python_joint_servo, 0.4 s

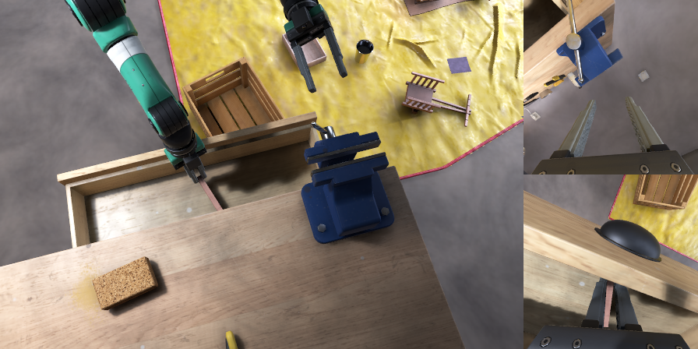R joints -19 9 55 -2 -52 2, 307 -98 39, 19 4 -98, -31 95 -2, 12. L joints -2 -38 107 6 21 -34, 288 198 332, 100 0 0, 0 88 48, 52. Torso joints 512. Base. Camera 663 -9 1010, -31 6 -95, 25 97 -2
right.servo_j([-0.338, 0.157, 0.952, -0.029, -0.913, 0.032])
right.gripper.move(0.012)
left.servo_j([-0.035, -0.670, 1.873, 0.100, 0.368, -0.589])
left.gripper.move(0.052)
torso.move(0.512)
base.move(0.000, 0.000, 0.000)

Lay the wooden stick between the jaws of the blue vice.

right.servo_j([-0.307, 0.089, 1.099, 0.012, -0.923, -0.388])
right.gripper.move(0.000)
left.servo_j([-0.035, -0.670, 1.872, 0.100, 0.370, -0.589])
